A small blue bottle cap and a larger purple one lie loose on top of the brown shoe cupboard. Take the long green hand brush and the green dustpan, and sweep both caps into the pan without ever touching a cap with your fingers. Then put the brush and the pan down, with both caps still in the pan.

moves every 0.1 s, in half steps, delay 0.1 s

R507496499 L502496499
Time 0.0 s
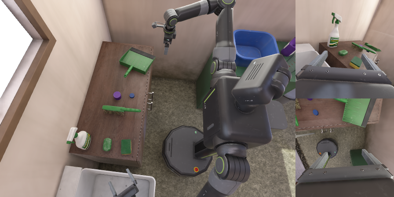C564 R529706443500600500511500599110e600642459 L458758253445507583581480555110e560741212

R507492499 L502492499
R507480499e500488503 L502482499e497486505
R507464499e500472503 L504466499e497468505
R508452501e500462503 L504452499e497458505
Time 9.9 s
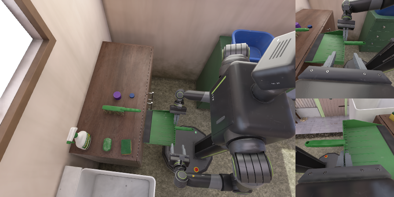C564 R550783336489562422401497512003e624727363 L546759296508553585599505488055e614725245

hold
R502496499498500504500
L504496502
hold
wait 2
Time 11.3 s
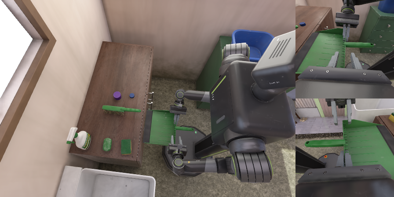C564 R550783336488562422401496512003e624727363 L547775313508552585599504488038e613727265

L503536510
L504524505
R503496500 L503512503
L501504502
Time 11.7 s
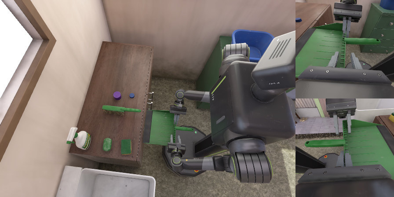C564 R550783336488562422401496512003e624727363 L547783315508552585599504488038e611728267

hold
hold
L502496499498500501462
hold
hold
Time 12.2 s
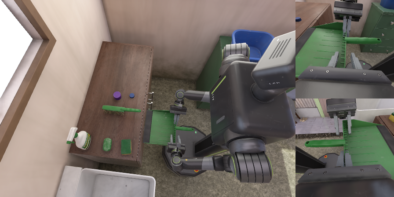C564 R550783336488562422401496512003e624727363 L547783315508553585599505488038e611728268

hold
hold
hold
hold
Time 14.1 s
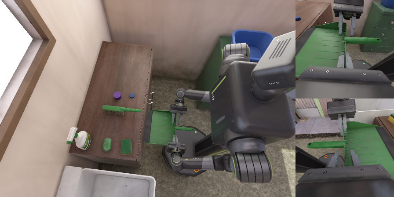C564 R550780337488562422401496512036e625727363 L547784315508553584599504488003e611728268

R472436513503514497503
R441448517507530497500
R411462521508544494507
R391474524507554492500
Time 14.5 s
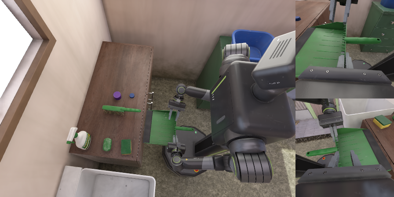C564 R540768340477565428404498529039e624727362 L547784315508553584599504488003e611728268

R382480526505558493504
R381484527501560494500
R381488527498560494504
R382490526496558495500
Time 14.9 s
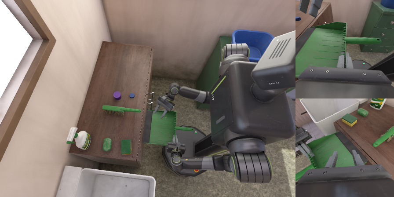C564 R513765346452569445426502567051e612729360 L547784315508553584599504488003e611728268

R382492526495554497504
R381496527492552496500
R382502529490550498500
R386504528492546499500
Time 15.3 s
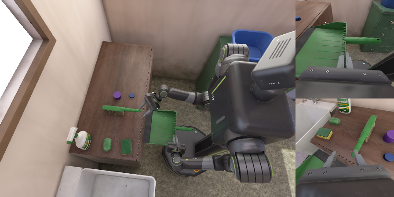C564 R486764352436568464459509591055e596731360 L547784315508553584599504488003e611727268

R399508525493540501500
R418518520496532501500
R447522514498524501500
R476520509500514500500
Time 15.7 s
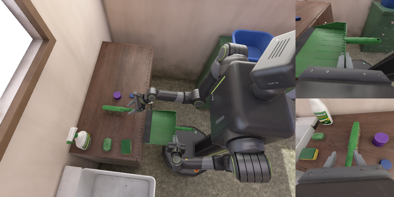C564 R465768357428567479485514598055e579730364 L547784315508553584599504488003e611727268

R497514503500506500500
hold
hold
hold
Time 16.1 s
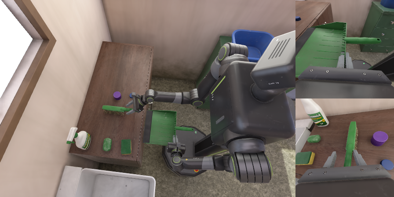C564 R464770358427567483489514598055e577730364 L547784315508553584599504488003e611727268

hold
R500496500
R501498502500502500497
R504506502500504500500 L500496503
R504518502501506502500 L497498505
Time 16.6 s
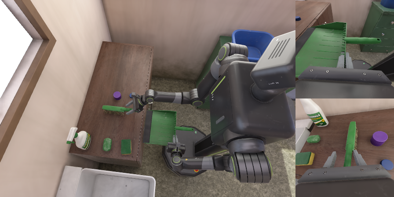C564 R463771358427567483490514599055e576729364 L547784315508553584599504488003e611727268

R503530503501508502500 L492500512
R503538503500510500490 L487502516
R503532503500508500500 L489506514
R504520502 L492508512501498502500
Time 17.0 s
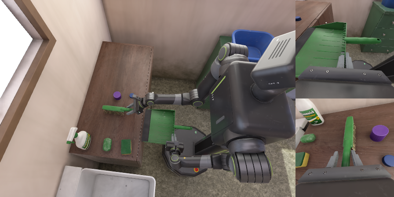C564 R464778358426567488497514599042e577729363 L544785318508553584599504488003e609728270

R504508502 L496508508
L500508503
L502504499
R502496499 L502502499
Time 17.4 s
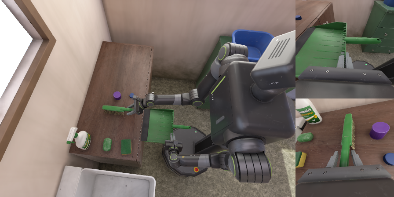C564 R464781359426566489497514599042e577729363 L543787320507553585599505489003e607728270

R502496499500502500500
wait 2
R503496500500500500460
R503496500500500500460
R502498499500500500460
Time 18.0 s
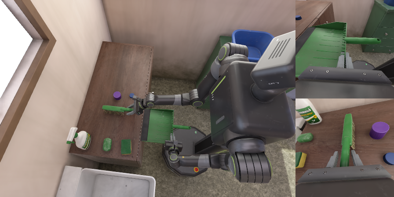C564 R464781359426566489498514599042e577729363 L543788319506553585599505489003e607729270

hold
R500496500500498503490
R501494502500498503490
R501492502500500500490
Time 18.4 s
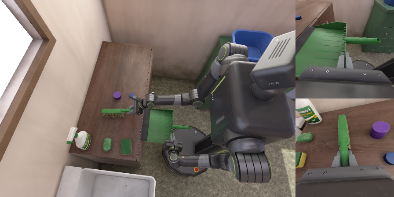C564 R464781358426567489498514599022e576729363 L543788319506553585599505489003e607729270

R500482500500500500490
R494468499
R488448507
R484434515500498503500
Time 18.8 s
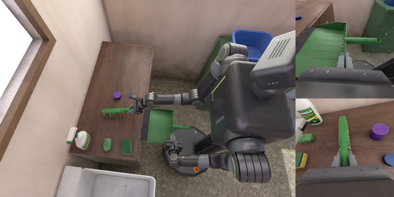C564 R463778359427567489497514599022e576729363 L543788319506553585599505489003e607729270

R490444539500492503500
R496460562500486503500
R502478586500482503500
R507490600500480503500
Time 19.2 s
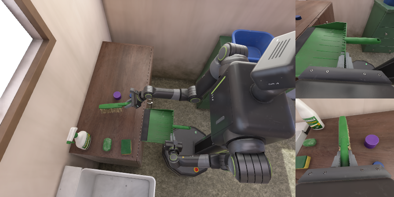C564 R461767367427567484491514599022e574730372 L543788319507553585599505489003e607729270

R510496605501478502500
R509496603500478500500
R511494602498478501500
R511494602500480503500
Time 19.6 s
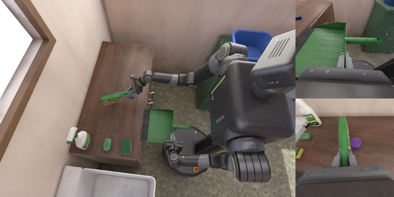C564 R462767390431567472474514596022e573727397 L543788320506553585599505489003e607729270

R511494602501480502500
R511494599500480500500
R510498595498480501500
R510504585500482503500
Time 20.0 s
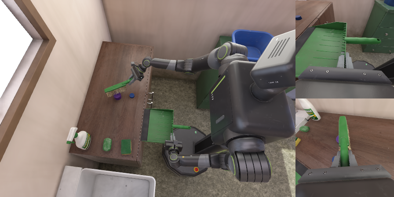C564 R464767413437567461459514590022e569718417 L543788320506553585599505489003e607729270

R506516562501488502500
R505528535501494502500
R503526513
R503520500
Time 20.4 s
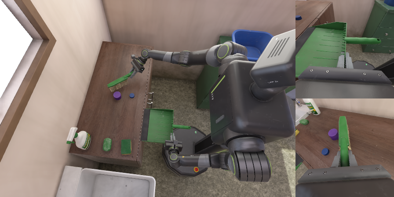C564 R465772428441566454449514585022e561711423 L543788320506553585599505489003e607729270

R505508496
R505498496500498500500
R503492497498498501500
R502492496
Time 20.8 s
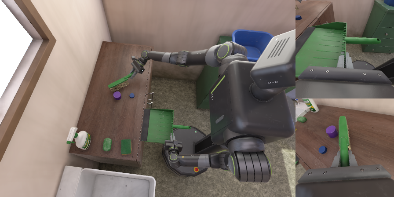C564 R465775428441567454449514585022e559710423 L543788320506553585599505489003e607729270

hold
hold
hold
R505492496
R505492493 L502498496
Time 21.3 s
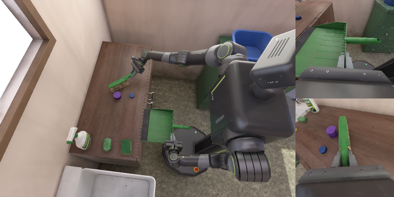C564 R465775428441566454449514585022e558710423 L543788320506553585599505489003e607729270

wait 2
L503496497
hold
R503496497503500503500
R504502499508498507500
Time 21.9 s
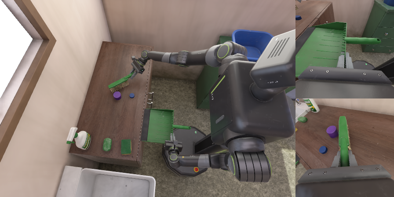C564 R465775428441566454449514585022e559710422 L543788319507553585599505489003e607729270

R508510494510498510500
R513514484513500510500
R523512468512500508500
R534502449506500508500
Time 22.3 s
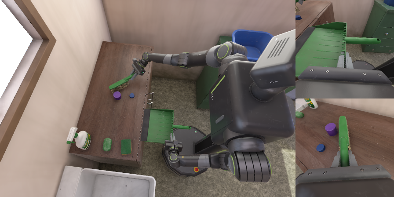C564 R466779427438567459448504585022e562713421 L543788319506553585599505489003e607729270

R540498439
R544496436501504502500
R542496435500510500500
R544496436500514500500
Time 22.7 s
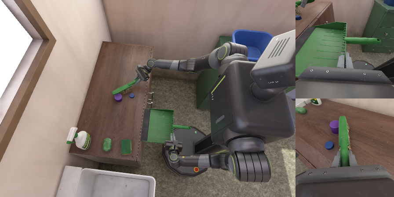C564 R474780415436567462449500586022e577721415 L543788319506553585599505489003e607729270

R541496436498518501500
R540496434498522501500
R537494434500522500500
R531494434500518500500
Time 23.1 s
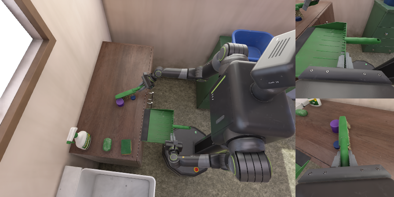C564 R483780401431566472463500593022e592728404 L543788319506553585599505489003e607729270

R524496437
R516496443498494501500
R509496451498480501500
R504496458500470500500
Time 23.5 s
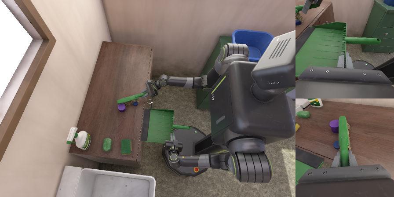C564 R488780388429567477469500595022e599731390 L543788319507553585599505489003e607729270

R502496465500464500500
R505496468500462500500
R508496468500462500500
R509496467500464500500
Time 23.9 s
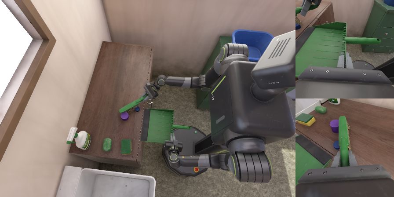C564 R489780380438566459445500584022e595731392 L543788319506553585599505489003e607729270

R512496467500464500500
R515494467500462500500
R516494469500462500500
R517496471500464500500
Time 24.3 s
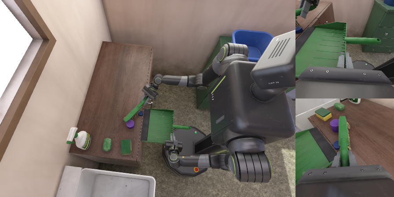C564 R491780373452566443423500564022e589731394 L543788319506553585599505489003e607729270

R520496471501464502500
R524496473500462500500
R527496476500466500500
R534496478500474500500
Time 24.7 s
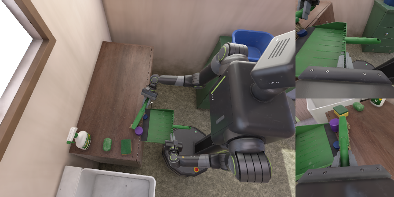C564 R495780367470567432408499539022e583730394 L543788319506553585599505489003e607729270

R538496480500482500500
R543496483500490500500
R548496487
R550498488
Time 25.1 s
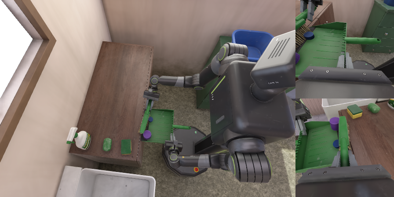C564 R503780362481567428403499525022e585730392 L543788319507553585599505489003e607729270

R547500488
R542500489
R534498491
R522498492
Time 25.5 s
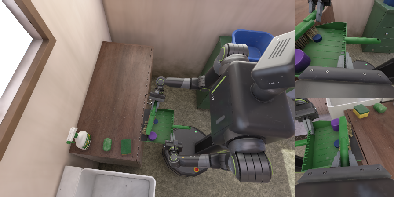C564 R513780360480566428403499526022e595731390 L543788319506553585599505489003e607729270

R512496496
hold
hold
hold
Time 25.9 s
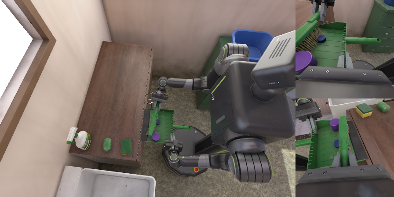C564 R516780359481567428403500525022e598732388 L543788319506553585599505489003e607729270

R496486498
R488474502
R477460506498502501500
R469454515498504501500
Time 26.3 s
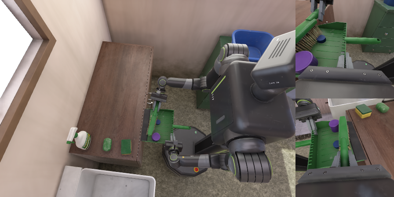C564 R515778359481567428403500525022e597732389 L543788319507553585599505489003e607729270

R461460537498512501500
R455474562497522500500 L502496499
R453486582497530500500 L502492499
R453496595500534500500 L500486497
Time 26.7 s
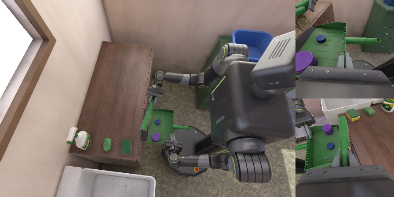C564 R505770368474567430406500535022e592730397 L543788319507553585599505489003e607729270

R453500600501534502500 L493480498
R453500600501534502500 L481478505
R454500602500536500500 L460480517
R453500600498536501500 L443486528
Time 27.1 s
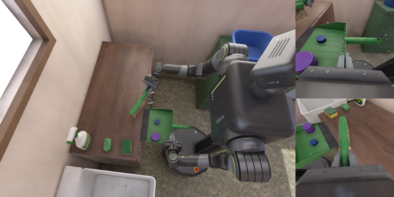C564 R494771390457567440419500558022e590725411 L541785320507554584599504489003e606729270

R453500600498534501500 L432490534
R454500602501534502500 L428492535500500500500
R455498601501536502500 L424492533
R457500597500534500500 L426492532
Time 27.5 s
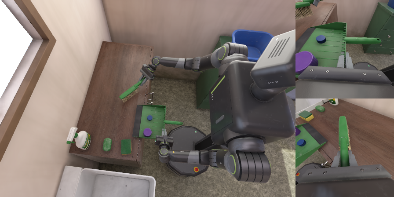C564 R483772413442567453437500578022e585720420 L526784327508554584599503489003e592731273

R464506586500530500500 L426492532
R471514570501526502500 L426490532
R483524542501516502500 L424490531
R494528518501506502500 L424492531
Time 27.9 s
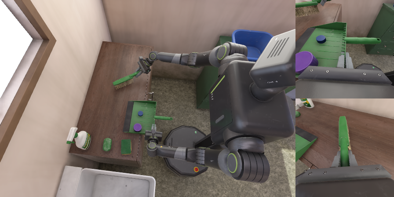C564 R475775433433567468457501590022e577716425 L509783335508554584599503489003e574731275

R500522503 L424492531501500502500
R503510497 L426490532
R505504496 L430490531
L439494526501500502500
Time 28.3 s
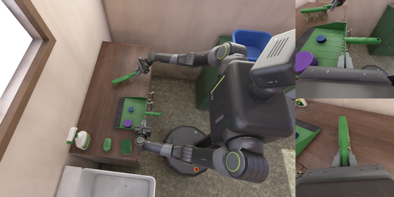C564 R473780436431566470460500592022e573716424 L492782343509554584599502488003e553726277

L455500518502500499500
L472504510500500497500
L488504502500500497500
L499500498
